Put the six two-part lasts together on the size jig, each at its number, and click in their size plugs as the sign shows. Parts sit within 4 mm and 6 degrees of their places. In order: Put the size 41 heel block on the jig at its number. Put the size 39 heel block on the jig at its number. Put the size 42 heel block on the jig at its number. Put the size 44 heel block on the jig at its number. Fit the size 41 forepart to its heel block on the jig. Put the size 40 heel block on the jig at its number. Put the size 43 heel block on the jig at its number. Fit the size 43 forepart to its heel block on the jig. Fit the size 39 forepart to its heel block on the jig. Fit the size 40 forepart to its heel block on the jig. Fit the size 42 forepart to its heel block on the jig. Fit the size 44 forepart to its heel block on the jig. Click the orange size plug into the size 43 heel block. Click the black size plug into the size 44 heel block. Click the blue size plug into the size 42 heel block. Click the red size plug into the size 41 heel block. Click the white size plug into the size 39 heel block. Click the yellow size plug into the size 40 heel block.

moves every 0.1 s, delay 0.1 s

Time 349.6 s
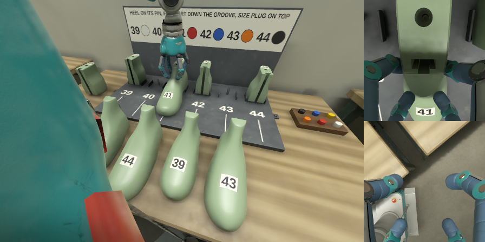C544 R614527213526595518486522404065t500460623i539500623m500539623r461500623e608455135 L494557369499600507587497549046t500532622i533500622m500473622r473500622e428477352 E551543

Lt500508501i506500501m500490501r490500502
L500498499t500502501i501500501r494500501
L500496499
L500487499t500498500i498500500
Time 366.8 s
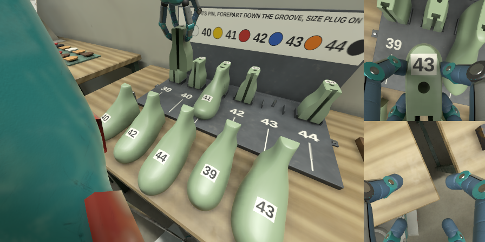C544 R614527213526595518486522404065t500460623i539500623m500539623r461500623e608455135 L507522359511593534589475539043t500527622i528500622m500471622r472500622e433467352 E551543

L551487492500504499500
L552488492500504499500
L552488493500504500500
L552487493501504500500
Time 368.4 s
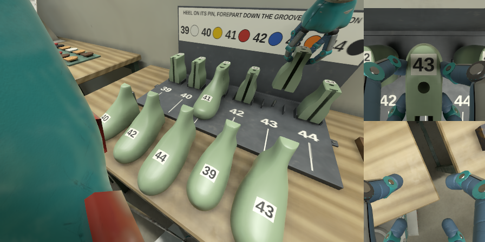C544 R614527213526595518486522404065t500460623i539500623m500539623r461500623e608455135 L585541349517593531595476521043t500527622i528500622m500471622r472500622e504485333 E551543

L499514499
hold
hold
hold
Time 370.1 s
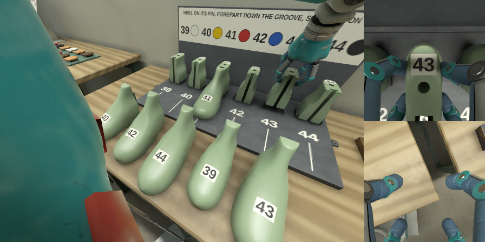C544 R614527213526595518486522404065t500460623i539500623m500539623r461500623e608455135 L585551349518594530595476520043t500527622i528500622m500471622r472500622e504490331 E551543

L499502499
L499502500
L499502500i461499474m499539475r538499476
L499502499i461499474m499539475r538499476
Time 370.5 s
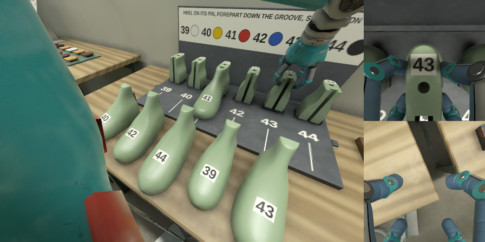C544 R614527213526595518486522404065t500460623i539500623m500539623r461500623e608455135 L585553350518594530595476521043t500527622i528500622m500471622r472500622e504491331 E551543

L499502499i461499474m499539475r538499476
L499500499i461499474m499539475r538499476
Li461499474m499539475r538499476
Li461499474m499539475r538499476
Li461499474m499539475r538499476
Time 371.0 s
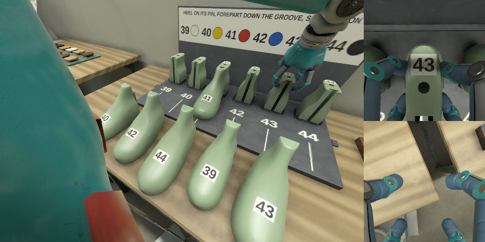C544 R614527213526595518486522404065t500460623i539500623m500539623r461500623e608455135 L585554349518594530595476520044t500528622i529500623m500471622r472500622e504492331 E551543

Li461499474m499539475r538499476
Li461499474m499539475r538499476
L499498499i461499474m499539475r538499476
Li461499474m499539475r538499476
Li461499474m499539475r538499476
Li461499474m499539475r538499476
Li461499474m499539475r538499476
Li461499474m499539475r538499477
L499499499t500485494i477499490m499522491r521499491
Lt500499500i499500500m500501500r501500500
Lt500501500i501500500m500499500r499500500
Lt500502500i502500500m500498500r498500500
Lt500503500i503500500m500497500r497500500
Lt500508500i508500500m500492500r492500500
Lt500510500i510500500m500491500r490500500
Li507500500m500493500
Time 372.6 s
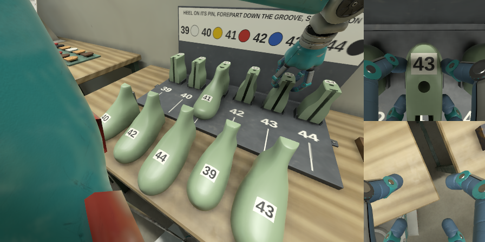C544 R614527213526595518486522404065t500460623i539500623m500539623r461500623e608455135 L585555349518594530595476520056t500535623i535500623m500465623r466500622e504492331 E551543

Lt500503500i503500500m500497500r496500500
Lr499500501
L499492499m500500501
L499481498
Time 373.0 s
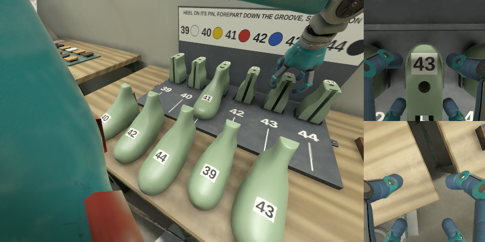C544 R614527213526595518486522404065t500460623i539500623m500539623r461500623e608455135 L585554349518594530595476520066t500540623i540500623m500460623r460500623e504491331 E551543

L496470493499500501500
L490462483
L483465472498500501500t500498500i496500500m500504499r504500499
L478475463497500502500t500492499i488500498m500513497r513500497
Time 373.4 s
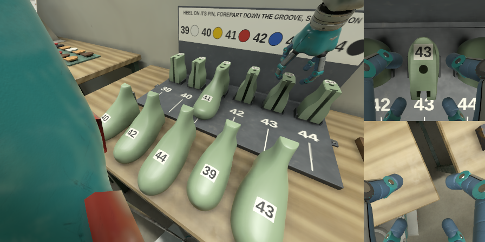C544 R614527213526595518486522404065t500460623i539500623m500539623r461500623e608455135 L582541344517594529595476521066t500539623i540500623m500460623r460500623e500485336 E551543

L475485457496500503500t500497500i495500499m500505499r505500499
L474493454496500503500t500501501i502500501m500498501r498500501
L474498454496500503500t500504501i506500501
L474498454496501503500
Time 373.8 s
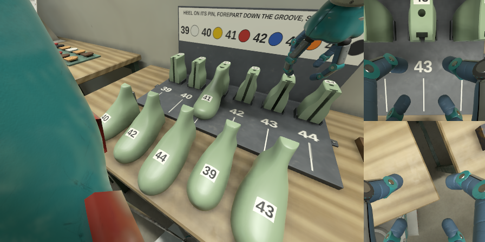C544 R614527213526595518486522404065t500460623i539500623m500539623r461500623e608455135 L572536325514596524596481522058t500537623i535500623m500465623r465500623e497485339 E551543

L474498454496501503500m500498500
L473499454496500503500
L474501454496500503500
L474503454496501503500
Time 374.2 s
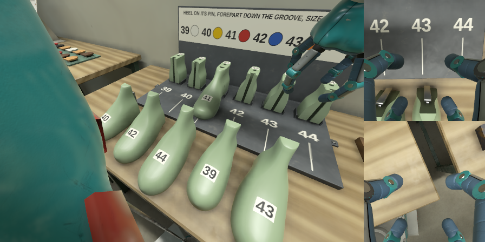C544 R614527213526595518486522404065t500460623i539500623m500539623r461500623e608455135 L559536302510598518597486522063t500538623i538500623m500462623r462500623e498488338 E551543

L476510457496501503500
L479520462496500502500
L484526473498500502500
L491526486499500501500
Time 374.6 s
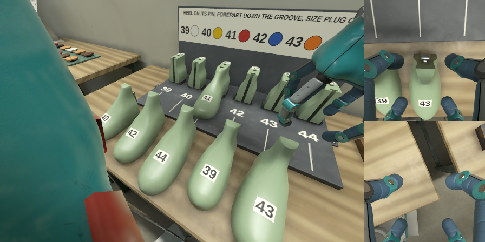C544 R614527213526595518486522404065t500460623i539500623m500539623r461500623e608455135 L550544286507599513597490522063t500538623i538500623m500462623r462500623e500495334 E551543

L497519494
L499509498
hold
hold
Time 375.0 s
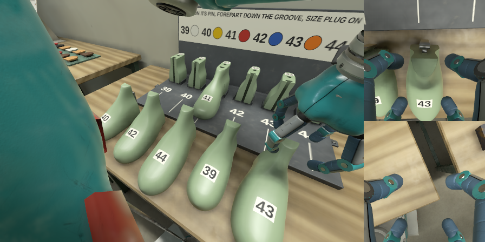C544 R614527213526595518486522404065t500460623i539500623m500539623r461500623e608455135 L549550285507599513597490522063t500538623i538500623m500462623r462500623e499498333 E551543

hold
L498505499
L497512498500501500500t500496500i496500500m500504500r504500500
L498518498t500488500i488500500m500512500r512500500
L499520499t500488500m500512500r512500500
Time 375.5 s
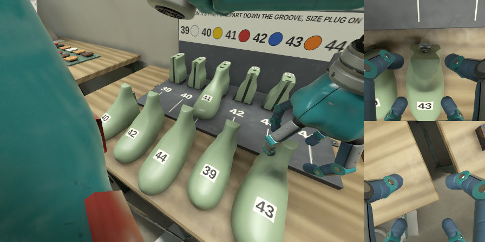C544 R614527213526595518486522404065t500460623i539500623m500539623r461500623e608455135 L549555284507599513597490521056t500534623i535500623m500465623r466500623e498501332 E551543

L499518499t500488500i488500500m500512500r513500500
L499513500t500499500i497500500m500509500r509500500
L499507500t500488495i483500493m500515493r515500493
Lt500477488i468500482m500527483r528500483
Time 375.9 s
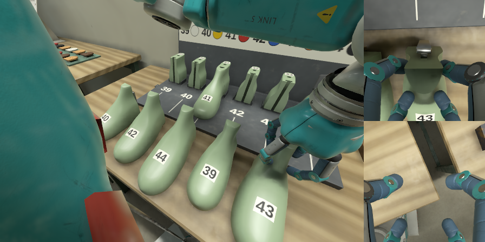C544 R614527213526595518486522404065t500460623i539500623m500539623r461500623e608455135 L549560284507599513597490521039t500528623i529500623m500475623r476500624e498504331 E551543

Lt500480490i472500486m500524486r525500485
Li472500486m500524487r525500486
Lt500480490i471500485m500524487r526500485
Li470500484m500525486r527500485
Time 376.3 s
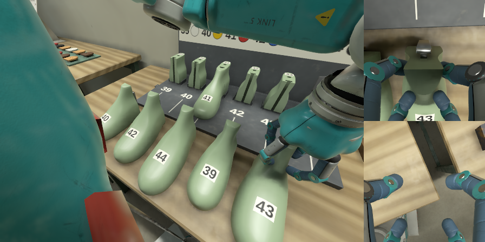C544 R614527213526595518486522404065t500460623i539500623m500539623r461500623e608455135 L549560284507599512597491521036t500526622i528500622m500477621r477500622e498504331 E551543

Lt500479489i469500483m500526485r528500484
Lt500478489i468500482m500527485r528500483
Lt500477488i467500481m500528484r529500482
Li466500480m500529483r530500481
L499500501t500476487i465500479m500530482r531500481
L500488501500500500500t500475486i464500478m500531481r532500480
L501473503t500474486i463500477m500532480r532500480
L505458508t500474485i462500476m500533478r533500478
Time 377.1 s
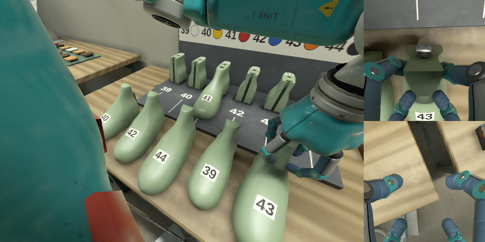C544 R614527213526595518486522404065t500460623i539500623m500539623r461500623e608455135 L549553285507599512597491521035t500526622i528500622m500477622r477500622e498501332 E551543

L509452516500500500500t500473485i461500475m500534477r534500477
L514452526499499501500t500473484i461500474m500535475r535500475
L518457532498499501500
L520465536
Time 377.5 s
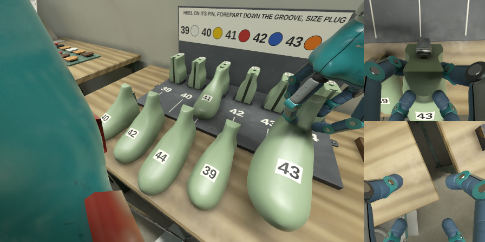C544 R614527213526595518486522404065t500460623i539500623m500539623r461500623e608455135 L555536295506599511597492522035t500526622i528500622m500477622r477500622e498489337 E551543

L522470540499500501500
L523473542498499501500
L524476543
L524477544499499500500
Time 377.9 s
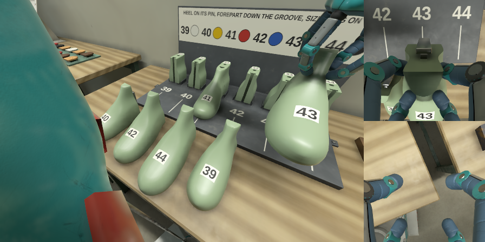C544 R614527213526595518486522404065t500460623i539500623m500539623r461500623e608455135 L567524316505600508597494523035t500526622i528500622m500477622r477500622e498481339 E551543

L524479543499499501500
L523485542498499501500
L522494540
L513508525
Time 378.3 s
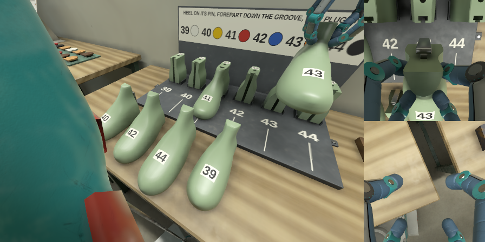C544 R614527213526595518486522404065t500460623i539500623m500539623r461500623e608455135 L576521334503600506597495524035t500526622i528500622m500477622r477500622e502475336 E551543

L505518510500500500500
L500513501
L499503499
hold
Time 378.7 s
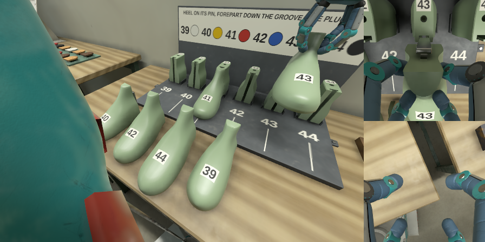C544 R614527213526595518486522404065t500460623i539500623m500539623r461500623e608455135 L577526336503600506597495524035t500526622i528500622m500477622r477500622e503478335 E551543

hold
hold
L498498497500500501500
L497499496
L497501496
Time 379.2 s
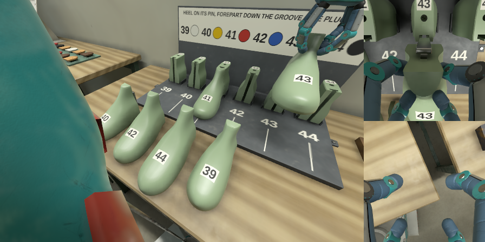C544 R614527213526595518486522404065t500460623i539500623m500539623r461500623e608455135 L577527335503600507597496524035t500526622i528500622m500477622r477500622e503478335 E551543

L498502498501500501500
L499502499
L499502499
L499502499499500500500
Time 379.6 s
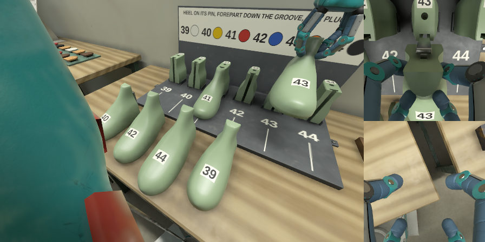C544 R614527213526595518486522404065t500460623i539500623m500539623r461500623e608455135 L576529335502600508597496524035t500526622i528500622m500477622r477500622e503479335 E551543

L499502500r534500476
L500502500
L500502500
L499502499
